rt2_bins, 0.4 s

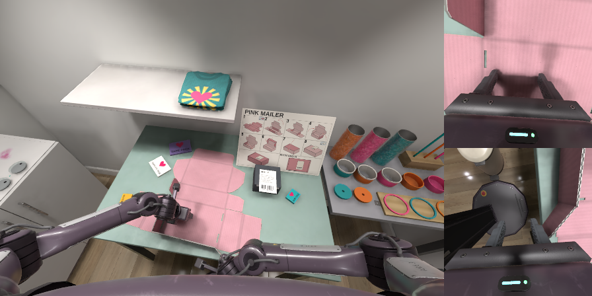R 182 13 39, 4 18 -98, 98 -20 0, 50. L 406 186 17, 25 -5 -97, -20 -98 0, 80. Base. Camera 124 2 835, 62 1 -78, 2 -100 0

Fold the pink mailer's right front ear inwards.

0 157 99 127 128 128 128 140 128 128 128 128 128 128 69 128 128 128
